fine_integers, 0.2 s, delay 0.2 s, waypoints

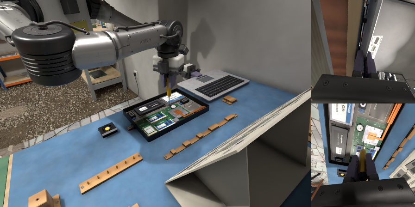R 544 -136 141, 0 0 -100, 97 -25 0, 16. L 639 231 12, 75 -66 0, 0 0 100, 5. Base. Camera 659 -672 406, -26 80 -54, 96 26 -7
54450,-13609,14095,24867,19183,21,1608,63945,23095,1224,14684,6666,6661,461,0,0,0

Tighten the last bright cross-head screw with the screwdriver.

54561,-13801,13597,31053,4990,23,0,63899,23098,1276,14667,6638,6688,21,-7,13,-4
